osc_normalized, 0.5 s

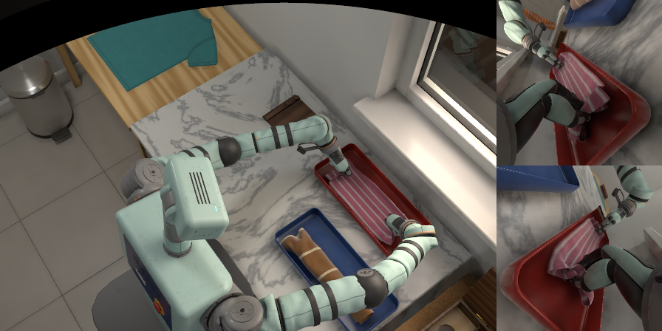R 657 -184 20, 29 3 -96, -2 100 3, 1, tips 12 33 104, 18 47 104, 4 46 106. L 655 66 20, 29 -2 -96, 0 100 -2, 1, tips 13 -28 105, 17 -41 105, 4 -42 105. Base. Camera -85 -581 1694, 26 44 -86, 82 -57 -4

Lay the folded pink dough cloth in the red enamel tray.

[0.005, -0.022, -0.001, 0.000, 0.000, 0.000, 0.05, -0.008, -0.242, 0.051, 0.005, 0.177, 0.033, -0.005, 0.167, 0.019, 0.003, 0.026, -0.006, 0.000, 0.000, 0.000, 0.09, -0.011, 0.233, 0.051, 0.012, -0.225, 0.042, -0.006, -0.176, 0.023, 0.000, 0.000, 0.000]
